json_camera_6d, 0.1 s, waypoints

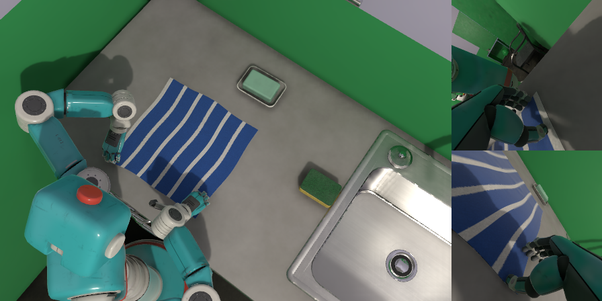R -84 141 1185, 3 29 96, 64 -74 21, 36, tips 10 8 82, 14 54 83, 3 54 83, -8 54 80, -19 56 72. L -302 0 1234, -2 36 93, 46 -82 33, 36, tips 10 -8 82, 14 -54 83, 2 -54 82, -8 -55 80, -17 -54 73. Camera 2091, 1 -34 -94
{"right": {"position": [-0.084, 0.141, 1.185], "rotation": [-0.768, -0.605, 0.209, 0.639, -0.740, 0.209], "gripper": 0.036, "thumb": [0.010, 0.008, 0.082], "index": [0.014, 0.054, 0.083], "middle": [0.003, 0.054, 0.083], "ring": [-0.008, 0.054, 0.080], "little": [-0.019, 0.056, 0.072]}, "left": {"position": [-0.302, 0.000, 1.234], "rotation": [-0.887, -0.437, 0.150, 0.462, -0.823, 0.331], "gripper": 0.036, "thumb": [0.010, -0.008, 0.082], "index": [0.014, -0.054, 0.083], "middle": [0.002, -0.054, 0.082], "ring": [-0.008, -0.055, 0.080], "little": [-0.017, -0.054, 0.073]}}

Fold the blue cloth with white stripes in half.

{"right": {"position": [-0.084, 0.143, 1.192], "rotation": [-0.758, -0.617, 0.211, 0.652, -0.730, 0.207], "gripper": 0.036, "thumb": [0.010, 0.008, 0.082], "index": [0.014, 0.053, 0.083], "middle": [0.003, 0.054, 0.083], "ring": [-0.008, 0.054, 0.080], "little": [-0.019, 0.056, 0.072]}, "left": {"position": [-0.304, 0.003, 1.240], "rotation": [-0.888, -0.436, 0.147, 0.459, -0.823, 0.334], "gripper": 0.036, "thumb": [0.010, -0.008, 0.082], "index": [0.014, -0.053, 0.083], "middle": [0.002, -0.054, 0.082], "ring": [-0.008, -0.055, 0.080], "little": [-0.018, -0.055, 0.072]}}
